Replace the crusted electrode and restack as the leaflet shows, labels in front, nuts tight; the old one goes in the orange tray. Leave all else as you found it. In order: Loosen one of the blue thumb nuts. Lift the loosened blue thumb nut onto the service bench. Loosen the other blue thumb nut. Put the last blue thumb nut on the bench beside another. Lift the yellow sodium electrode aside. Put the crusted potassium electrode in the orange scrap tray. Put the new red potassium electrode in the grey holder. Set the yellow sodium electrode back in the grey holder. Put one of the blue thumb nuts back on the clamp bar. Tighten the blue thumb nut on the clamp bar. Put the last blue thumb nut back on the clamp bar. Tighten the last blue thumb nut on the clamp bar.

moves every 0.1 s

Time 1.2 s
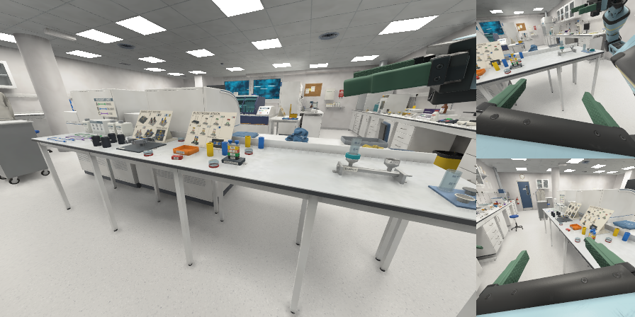C519 R547491318424515564561481577110e634545289 L453533268568517571564533431110e389591204 E469519

hold
R500498500 L500498500
R500494499e501494499 L500494500e498491496
R501488499e501489498 L501488499e497484492
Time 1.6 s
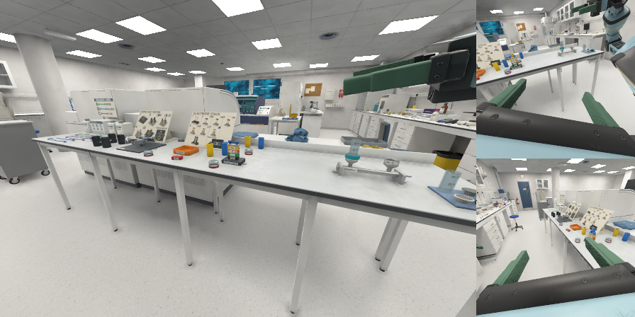C520 R547490318424515563561481577110e634545289 L453532269568517572564533431110e388591205 E469519

R501483498e502484498 L501483499e497479491
R500479499e503478495 L500479499e498476493
R500474500e504473492 L500475500e498472495
R500472500501500500500e505471491 L500472500e497470497
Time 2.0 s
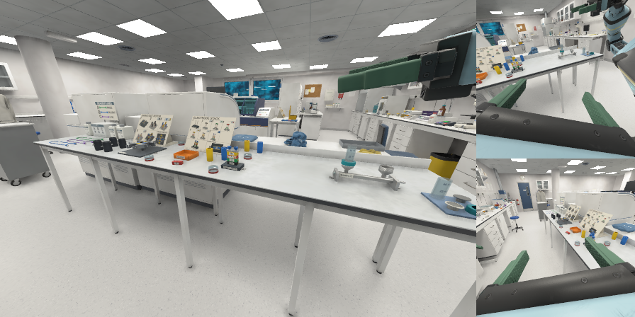C519 R545489320424515563561481577110e634544289 L452531271568517572564533431110e385590204 E469519

R500477500e503476494 L500476500e498474497
R501481500e502480497 L500481500501500500500e500479496
R500481500e502480496 L500481500e500480496
R500480500e502479496 L500480500e500479497
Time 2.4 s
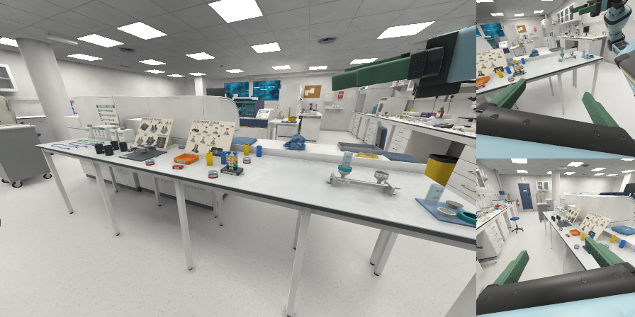C520 R544488322424514563561480577110e634542288 L451530273568517572564534431110e384588204 E469519

R500481500e502481497 L500481499e500480497
R500482500e502481497 L500483500e500481497
R500482500e502481496 L500483500e500480497
R501482500e503481496 L500482500e500480497
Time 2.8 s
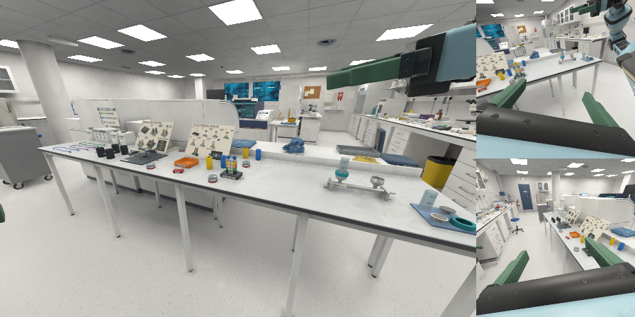C519 R543488324424514563561480577110e634541289 L450530274568517572564534431110e382587205 E469519

R500483500e502481496 L500482500e501480497
R500482499e502482497 L500482500e501480496
R500482500e502481497 L500481500e501479496
R500480500e503478495 L500480500e501478496
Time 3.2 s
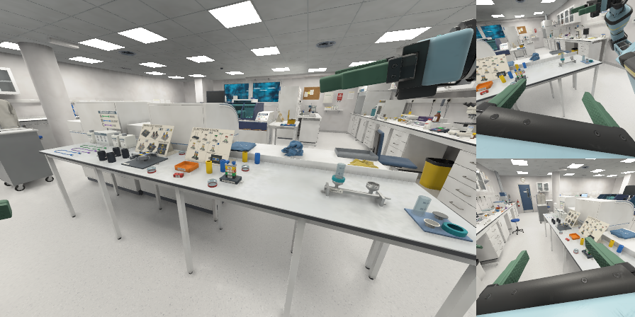C519 R542489326424514563561480577110e633542289 L448531276568517572564534431110e381587206 E469519

R500480500e503479495 L500481500e501478495
R500482500e502480496 L500482500e501479494
R500481500e503479495 L500481500e502478494
R500482500e503479495 L499481500e502478492
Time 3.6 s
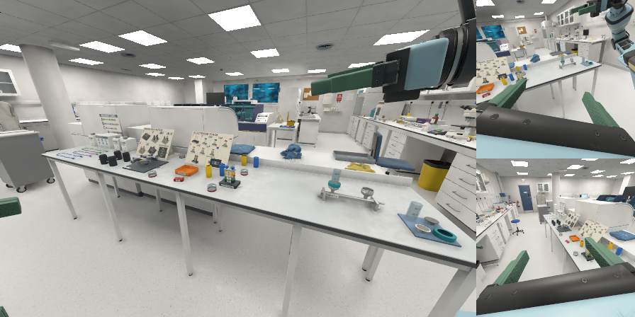C520 R540490329424514563561480577110e632542290 L447532280568517572564534431110e380587206 E469519

R500486501e502483498 L499485500e503480490
R499492502499500500500e501489501 L499493501499500500500e503486489
R498497502 Le502493493
R499501502 L500501501
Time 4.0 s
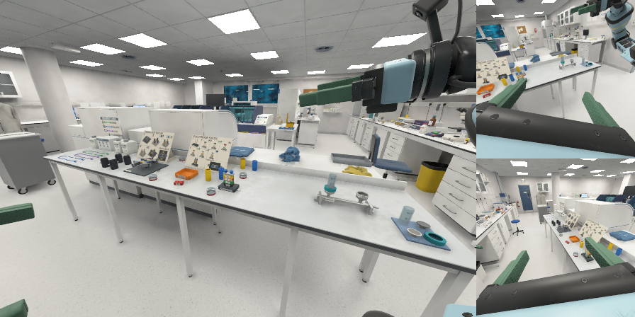C519 R538494333424515563561481577110e631543293 L444536283568517572564533431110e379588205 E469519

L500500501
R501498499
hold
hold
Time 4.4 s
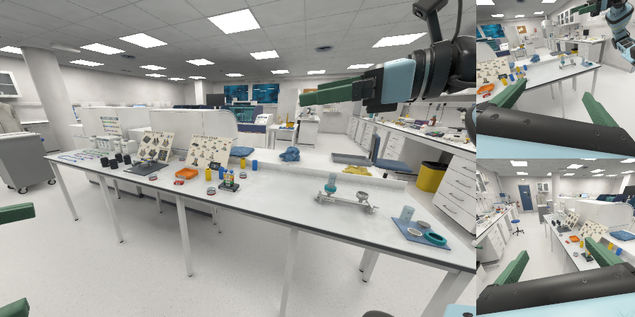C519 R538494333424515563561481577110e631543293 L444536283568517572564533431110e379588205 E469519

B502501499
B506503496
B511506492
B516509488
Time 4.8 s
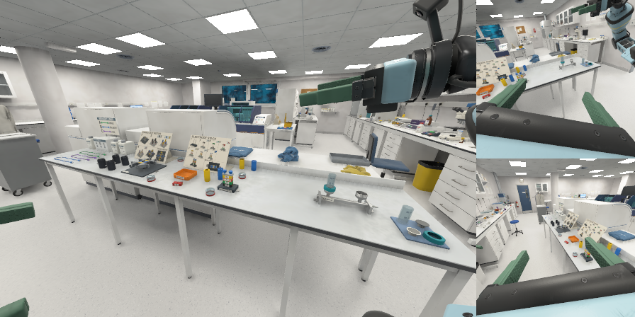C519 R538494332424515563561481577110e631543293 L444536283568517572564533431110e380588204 E469519

B521511484
B526513481
B531516478
B536518475
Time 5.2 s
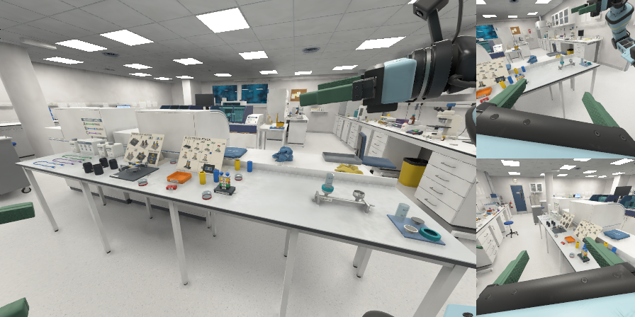C519 R538494332424515563561481577110e632543293 L444536283568517572564533431110e381588203 E469519

B540520472
B544521469
B547523466
B550525464
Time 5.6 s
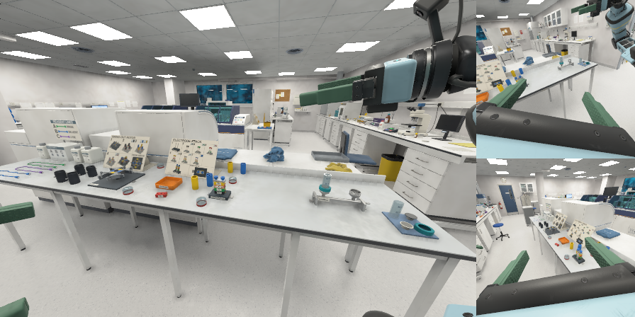C519 R538494332424515563561481577110e632543293 L444536283568517572564533431110e382588202 E469519

B553526462
B557528459
B559529458
B562530456
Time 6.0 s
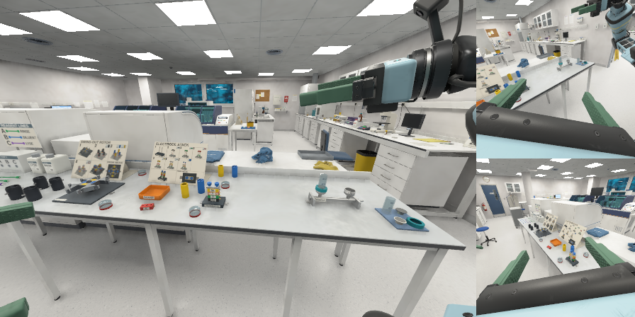C519 R538494332424515563561481577110e633543293 L444536283568517572564533431110e382588201 E469519

B564530455
B565531454
B566532453
B566532453
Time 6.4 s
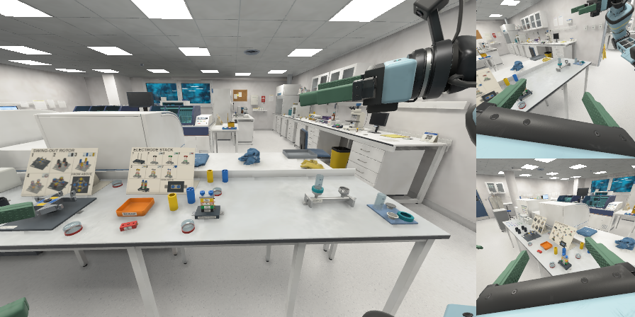C519 R538494332424515563561481577110e633543293 L444536283568517572564533431110e383588201 E469519

B566532453
B566532453
B566531453
B565530454
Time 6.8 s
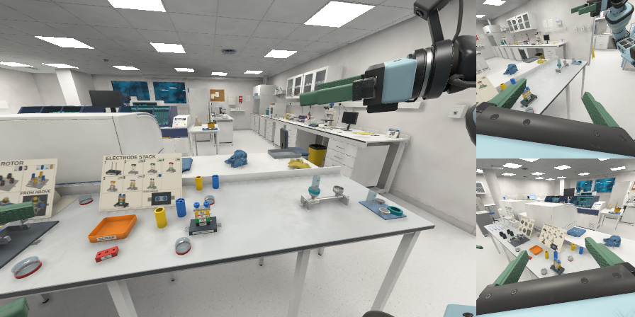C519 R538494332424515563561481577110e633543293 L444536283568517572564533431110e383588201 E469519

B563530455
B561530456
B559529458
B557528459
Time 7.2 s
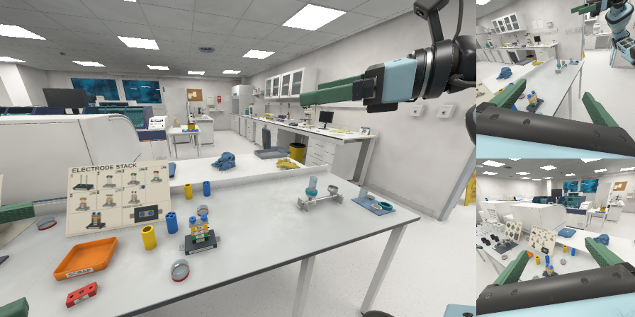C519 R538494332424515563561481577110e633543293 L444536283568517572564533431110e382588202 E469519

B554526462
B550525464
B546523467
B543521469
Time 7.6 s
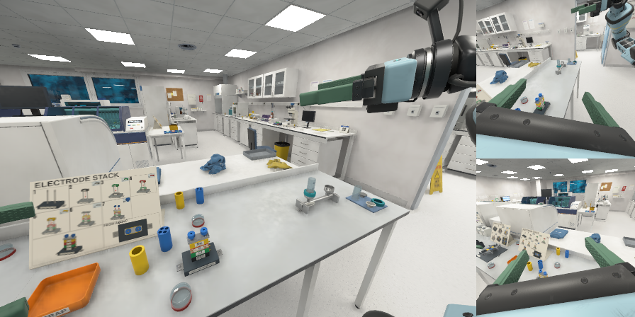C519 R538494332424515563561481577110e633543293 L444536283568517572564533431110e382588203 E469519

B539519472
B535518475
B530516478
B525513482
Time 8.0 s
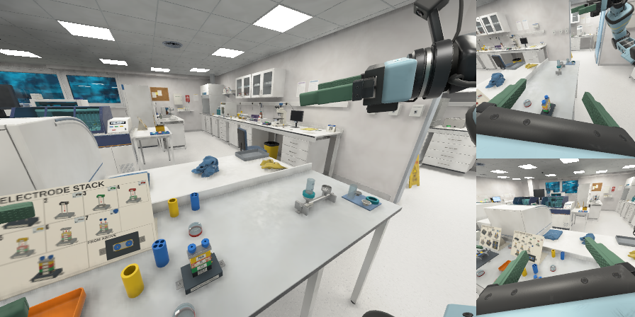C520 R538494332424515563561481577110e632543293 L445536283568517572564533431110e381588203 E469519

B520510485
B516508489
B511506492
B506503496
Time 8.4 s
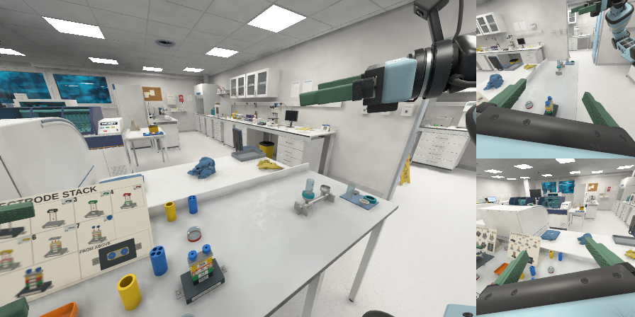C520 R538494332424515563561481577110e632543292 L444536283568517572564533431110e380588205 E469519

hold
hold
hold
hold
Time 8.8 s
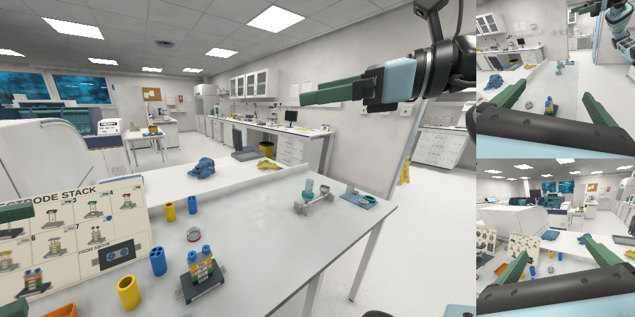C519 R538494332424515563561481577110e631543293 L444536283568517572564533431110e379588205 E469519

hold
E509508
E533531
E565561
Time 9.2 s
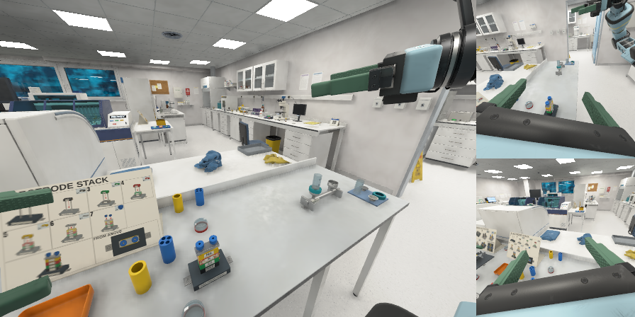C523 R546492330429515569566481572110e636542283 L449534287573517566559533427110e378586215 E473523

E592586
E602595
E590584
E560556
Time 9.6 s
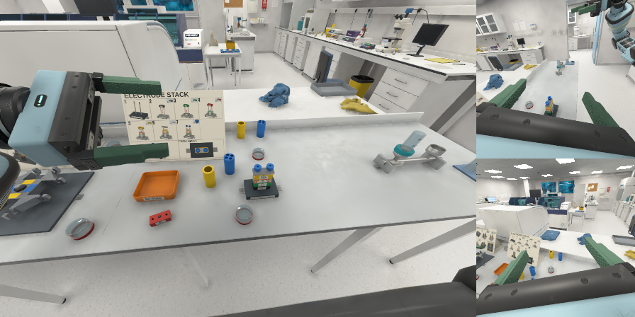C545 R583484307462515591589481540110e647533229 L477526306593517532525533409110e384578268 E496545

hold
hold
hold
hold
hold
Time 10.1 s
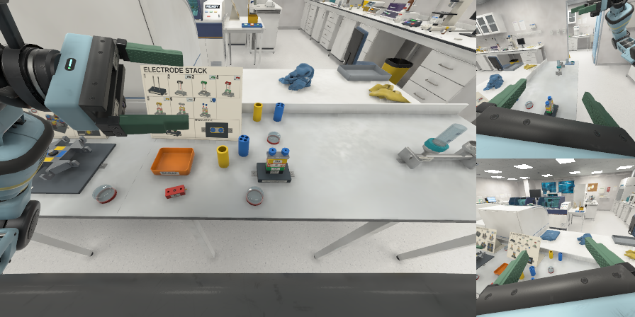C549 R588482302468515594592481534110e647532220 L483524309595517526519533408110e386576276 E500549

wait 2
R501501501499500501500
R503503503498500503500
R506507507496501506500
R509511511493502510500
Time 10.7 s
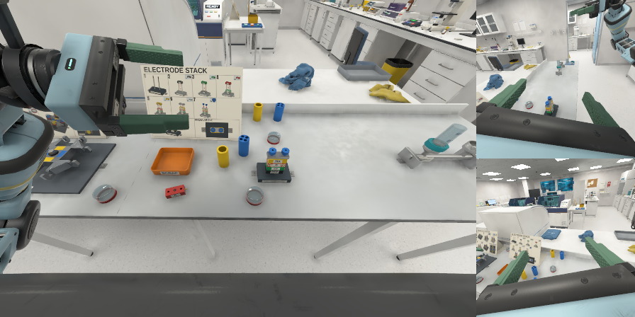C549 R590484304468517593593489534110e647533221 L483524309595517526519533408110e386576276 E500549

R511516515491502513500
R512521519489502516500
R512526522486503519500e500517517
R511530525483503520500e499518520 Le500500500
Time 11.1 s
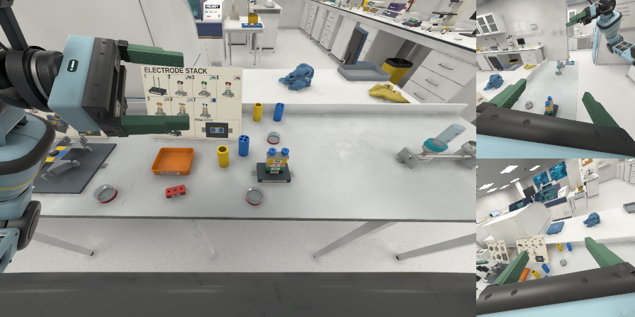C549 R595495313466525591594519530110e647540227 L482525309595517526519534408110e386577277 E500549

R507534527481503521500e497517524
R501541530479503522500e496520525
R496541529478504522500e494516526
R489546530475504521500e492517530
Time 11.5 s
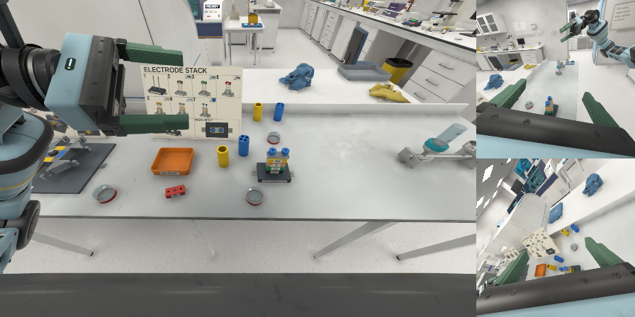C549 R595512326459541582581557513110e645548237 L483524309595517526519533408110e386576277 E500549

R483547529474503519500
R477548528474503516500
R472547525473504513500e485510535
R468546521473505511500e484506533
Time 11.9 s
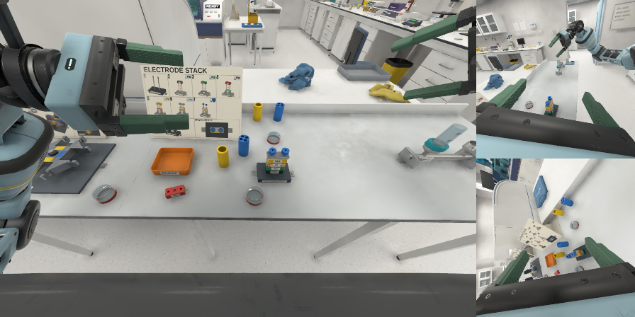C549 R585533338451559563565574482110e640554253 L483524309595517526519533408110e386576276 E500549

R466543517474505508500e483505532
R465542513475505505500e481503532
R465538510477505502500e481501530
R468533507479506500500e481498527
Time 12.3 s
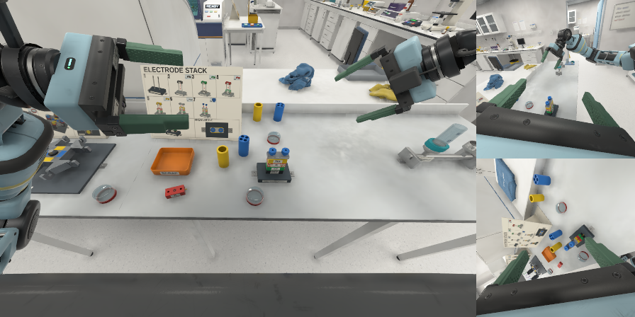C549 R570550343450576542557566451110e632554266 L483524309595517526519533408110e386576276 E500549

R471530504482506499500e482498524
R475525502485505497500e483496521
R479523501486504496500e484496518
R483517501489504496500e486495515
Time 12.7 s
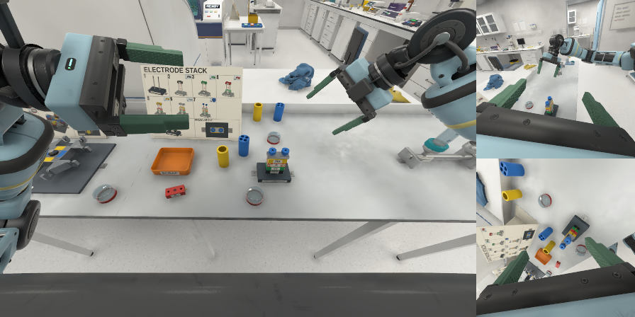C549 R559561345456586527555550433110e624554276 L483525309595517526519533408110e386576277 E500549

R487514500492504497500e490496511
R491509500495503497500
R495505500497501498500
hold
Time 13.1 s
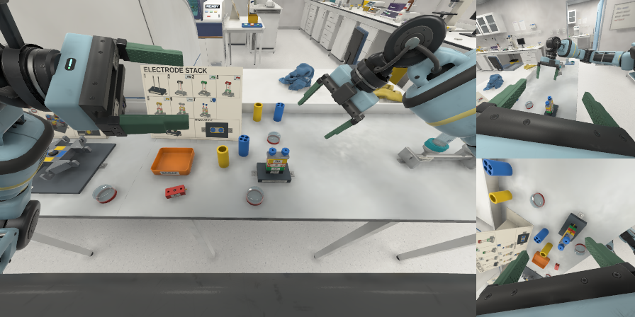C549 R556564345460589522554543427110e621552280 L483524309595517526519533408110e386576276 E500549

hold
R500500499500500500500
hold
R500500500500500500460 L500500500500500500460
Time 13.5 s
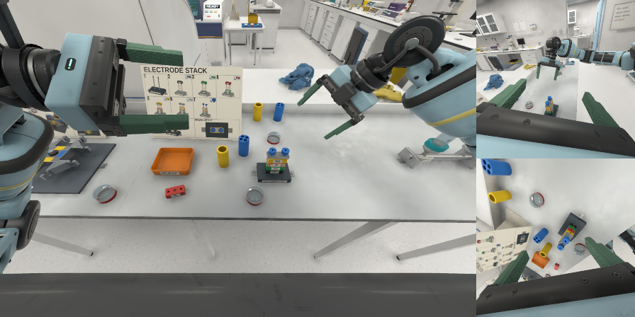C549 R556564345460589522554543427110e621552280 L483524309595517526519533408110e386576276 E500549

R496503500498501499460 L498504504499499500460
R490506499496502498460 L495510509497496501460
R482511498493503496460 L490519516494493501464
R477516497491504493460 L486528522491491502500
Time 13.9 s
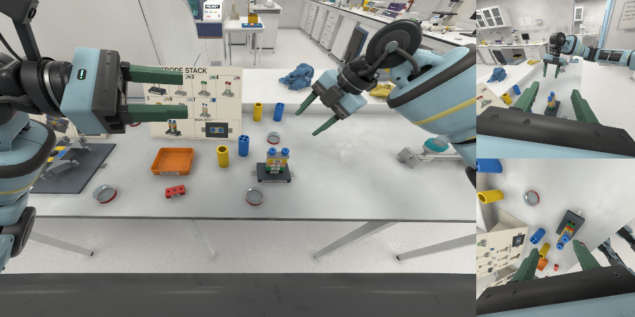C549 R550568344465592516553534422058e617552283 L479531314593520531525527407056e384578274 E500549

R477519497490506490500 L483535526490488502500
R480518496490507489500 L480539527489487503500
R485517496491508488500 L478543525488486504500
R491516497492509487500e479490513 L477544523489486504500
